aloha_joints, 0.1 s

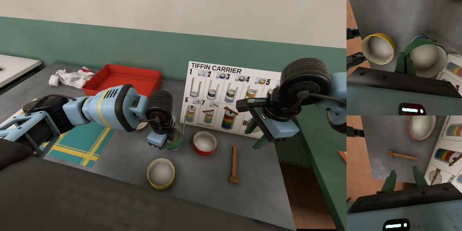R joints 115 43 -91 116 -86 90 -37, 428 -171 200, -1 0 -100, 94 34 -1, 44. L joints 86 33 -78 118 -109 98 -19, 391 114 96, 0 1 -100, 98 -18 0, 3. Torso joints 453. Base. Head 14 50. Camera 160 19 564, 62 16 -77, 24 -97 0
[1.498, 0.581, -1.356, 2.065, -1.911, 1.717, -0.327, 0.03, 2.003, 0.748, -1.597, 2.023, -1.509, 1.570, -0.645, 0.40, 0.453, 0.000, 0.000, 0.000, 0.244, 0.873]

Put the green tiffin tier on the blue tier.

[1.504, 0.573, -1.354, 2.023, -1.914, 1.708, -0.360, 0.00, 2.003, 0.748, -1.597, 2.023, -1.509, 1.570, -0.646, 0.40, 0.453, 0.000, 0.000, 0.000, 0.243, 0.872]
